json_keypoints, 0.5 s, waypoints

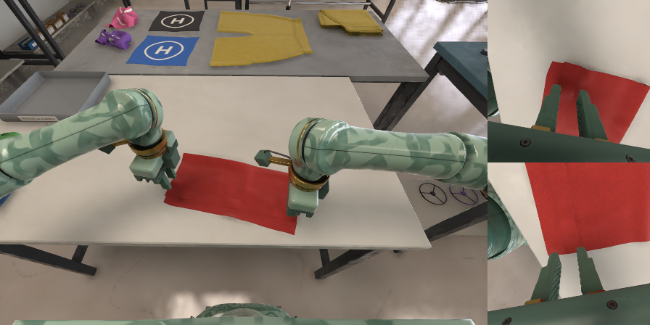R 361 -112 68, -1 1 -100, 98 -20 -1, 22. L 431 185 68, -2 0 -100, 98 -19 -2, 22. Base. Head 0 54. Camera 159 0 516, 59 0 -81, 0 -100 0
{"right": {"points": [362.4, -113.0, 188.4, 340.4, -107.6, 68.7, 381.6, -115.9, 68.1]}, "left": {"points": [433.2, 184.7, 188.3, 451.1, 181.2, 67.8, 409.9, 189.2, 68.8]}, "base": [0.0, 0.0, 0.000], "head": [-0.002, 0.943]}

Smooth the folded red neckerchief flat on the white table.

{"right": {"points": [395.6, -114.1, 171.3, 374.3, -109.3, 52.1, 407.1, -115.9, 50.7]}, "left": {"points": [460.9, 175.9, 171.0, 470.7, 174.3, 50.2, 437.9, 180.6, 52.1]}, "base": [-0.1, 0.0, 0.000]}
